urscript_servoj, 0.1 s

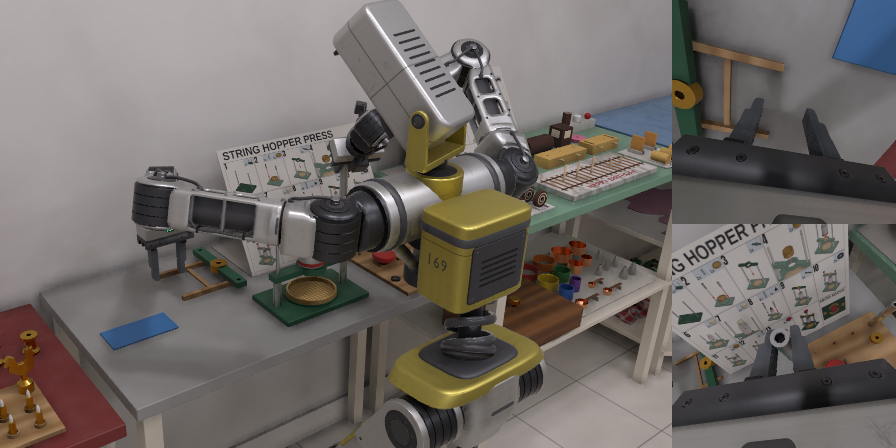R joints 128 23 -108 130 -106 91 121, 414 -96 250, 71 -22 -67, -30 -96 0, 17. L joints 97 46 -111 78 98 -75 30, 521 297 59, 0 0 -100, 0 100 0, 50. Torso joints 326. Base. Camera -841 935 854, 71 -57 -42, -62 -79 3
servoj([2.2300, 0.4046, -1.8777, 2.2606, -1.8444, 1.5957, 2.1065]) # right
rq_move(216) # right
servoj([1.6844, 0.7999, -1.9295, 1.3659, 1.7095, -1.3161, 0.5312]) # left
rq_move(139) # left
set_torso([0.326])
set_base([0.000, 0.000, 0.0000])

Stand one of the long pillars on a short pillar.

servoj([2.2542, 0.3540, -1.7827, 2.2292, -1.8199, 1.5240, 1.9822]) # right
rq_move(254) # right
servoj([1.6844, 0.8006, -1.9294, 1.3669, 1.7093, -1.3154, 0.5315]) # left
set_base([0.000, 0.000, 0.0004])
